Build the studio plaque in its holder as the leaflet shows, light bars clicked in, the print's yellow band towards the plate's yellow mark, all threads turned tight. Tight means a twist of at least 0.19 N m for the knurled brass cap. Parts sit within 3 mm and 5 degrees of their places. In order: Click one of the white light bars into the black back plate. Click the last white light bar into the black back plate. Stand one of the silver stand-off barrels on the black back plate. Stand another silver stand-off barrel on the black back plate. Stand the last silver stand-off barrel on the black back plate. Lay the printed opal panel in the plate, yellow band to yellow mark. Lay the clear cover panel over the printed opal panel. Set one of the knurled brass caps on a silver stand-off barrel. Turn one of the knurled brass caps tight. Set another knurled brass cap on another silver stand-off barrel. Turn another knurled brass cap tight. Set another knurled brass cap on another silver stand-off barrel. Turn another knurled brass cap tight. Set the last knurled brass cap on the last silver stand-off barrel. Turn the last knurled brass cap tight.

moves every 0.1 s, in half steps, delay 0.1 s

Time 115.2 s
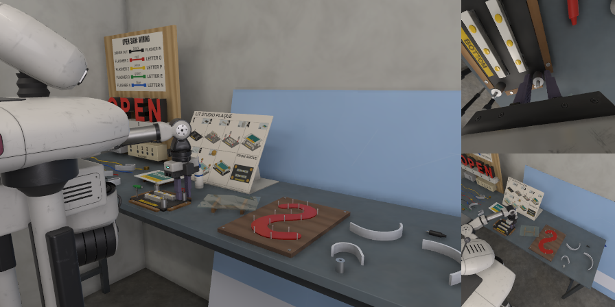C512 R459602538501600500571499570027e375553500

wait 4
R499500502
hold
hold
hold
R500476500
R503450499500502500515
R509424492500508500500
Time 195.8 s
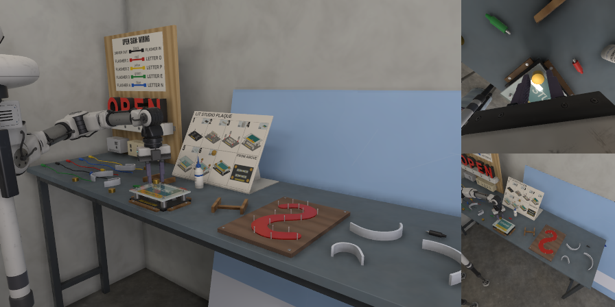C512 R431594560501600500592499539033e350543603

R500500500497372501500
R500500500500372500500e494466494
R501500498500372500500
R501498498500372500500e497464491
R501500498498372499500
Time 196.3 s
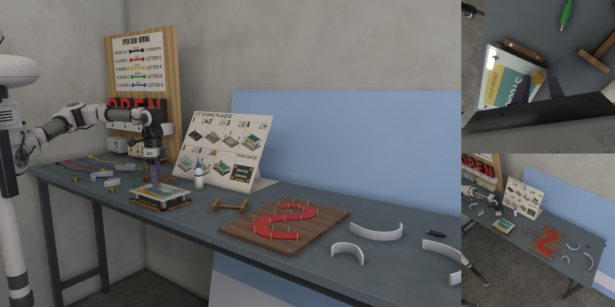C512 R431594560501600501494499600033e349535601

R500500500498372499500
R500500500498372499500e498498499
R500500500500372500500
R500500500500372500500e501508503
R500500500500372500500
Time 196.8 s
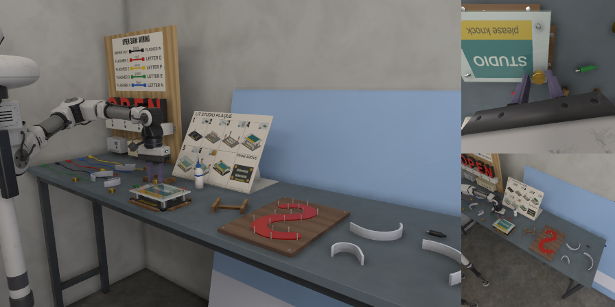C512 R431594560501600500412501548033e349531600

R500500500498372499500
R500500500498378499482
R502500501498410499500
R502500501500446500500
R500500500500476500500
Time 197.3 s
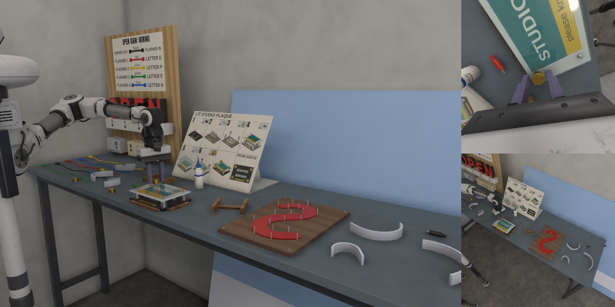C512 R431594560501600500417501445033e348528599

hold
hold
hold
hold
R500500500500550500500e501510504
R500500500500598500500
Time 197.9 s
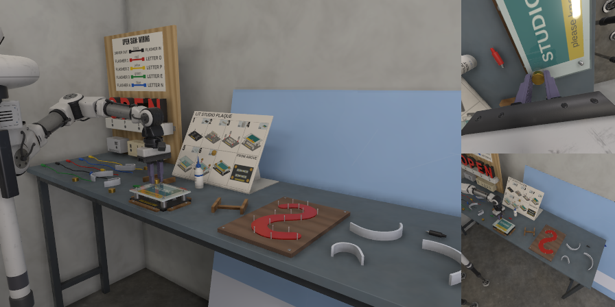C512 R431594560501600500426501432024e348528599

R500500500500624500500e503534511
R500500500501624498500
R500500500503626499500e501532509
R500500500503626499500
R500500500500626500500e502528507
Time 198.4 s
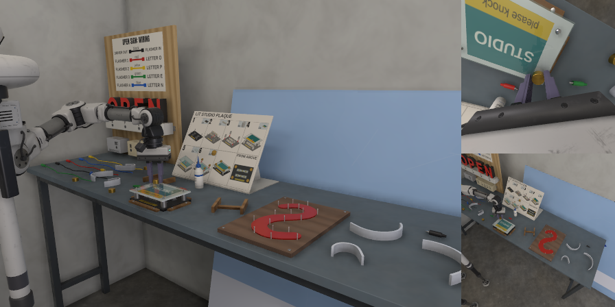C512 R431594560501600500403501523024e349535601

R500500500500624500500
R500500500500624500500e505522504
R500500500502626501500
R500500500502626501500
R500500500502626501500e503522503
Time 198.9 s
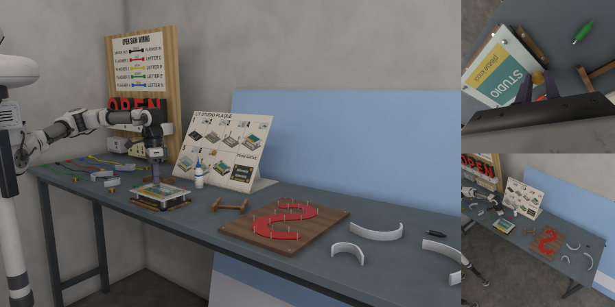C512 R431594560501600500476500597024e350542603

R500500500500626500500
R500500500500626500500e504516501
R500500500501624498500
R500500500501624498500
R500500500503626499500e504520501
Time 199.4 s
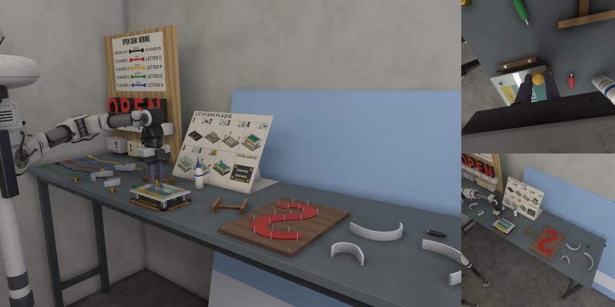C512 R431594560500600500568500574024e351548603

R501500498503626499500
R501500498503626499500e502512501
R501500498500626500500e496482499
R500500500500626500500e496478499
R500500500500624500500
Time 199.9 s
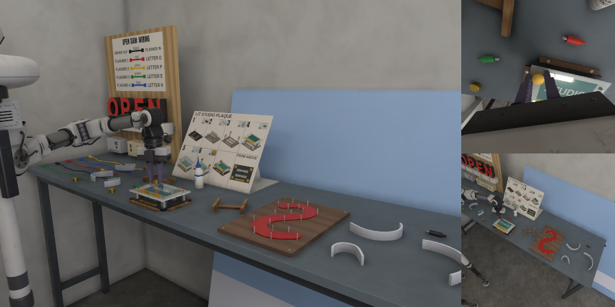C512 R431595560501600500593499463024e352551603

R500500500500624500500e502512501
R500500500500626500500
R500500500502626501500e504512499
R500500500502614501510
R500500500500554500509
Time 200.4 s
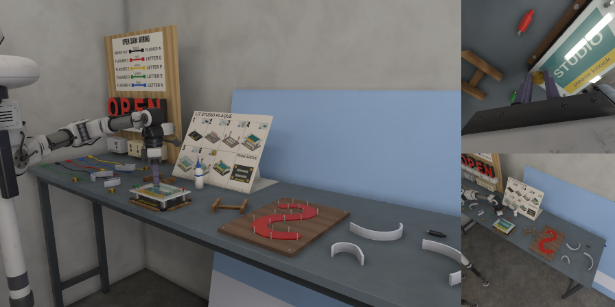C512 R431595560501600500510500400024e352553603

R500500500500484500500
R500500500500424500500e496484501
R500500500500392500500
R499498502500378500500e494478500
R500500500500374500500
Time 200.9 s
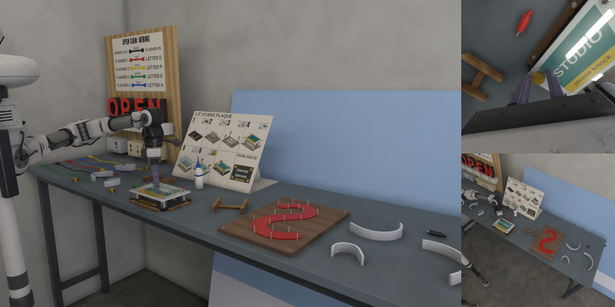C512 R431594560501600500527500404033e352552603

R500500500500374500500e496480499
R500500500500374500500
R498500499498374499500e494478498
R498500499498374499500
R497500501500374500500e494476498
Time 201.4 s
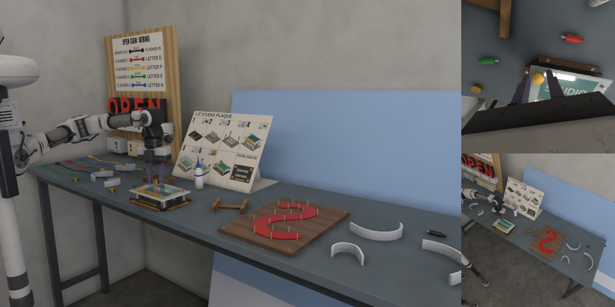C512 R431595560501600500598499480033e351547603

R500500500500374500500
R500500500500374500500e497470495
R501500498498376499500
R500500500498376499500e496470494
R500500500498374499500
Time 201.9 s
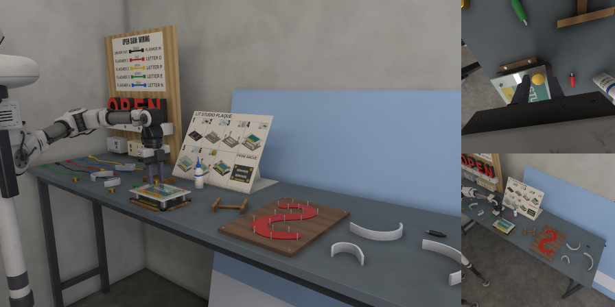C512 R431595560501600501562499578033e350541602

R500500500500374500500e496466492
R501500498498374499500
R500498500498374499500e497468491
R500500500498374499500
R500500500500374500500
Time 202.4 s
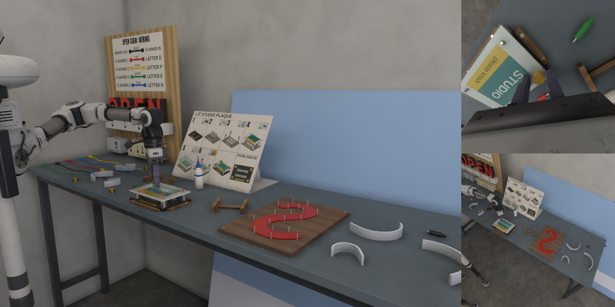C512 R431595560501600500458500591033e349534601

R500500500497382501482e500498500
R500500500498412499500
R502500501498448499500
R500500500500478500500
hold
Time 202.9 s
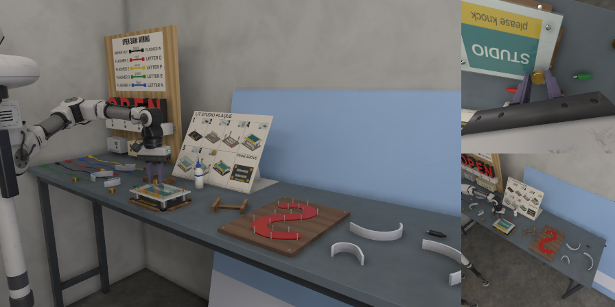C512 R431595560501600500404501529025e348531600

hold
R501500498500500500500
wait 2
R500500500500548500500
R500500500502596501500
R500500500502622501500e506532508
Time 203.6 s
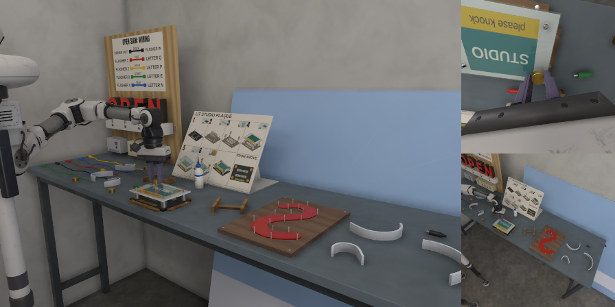C512 R431595560501600500406501535024e348532600

R500500500502622501500
R500500500502622501500e504526506
R500500500502622501500
R500500500502624501500e505522504
R500498500502624501500
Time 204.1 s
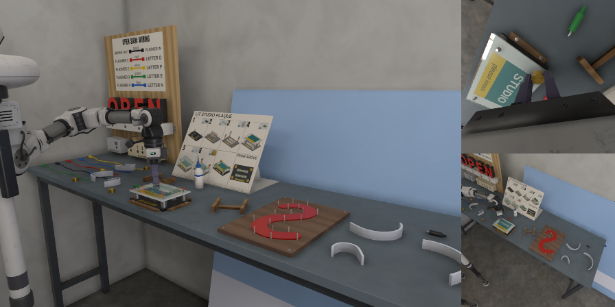C512 R431595560501600500496500600024e350540602

R500498500502624501500e503520503
R500498500502622501500
R500498500503622499500e501516503
R500498500501622498500
R500498500501624498500e501520503
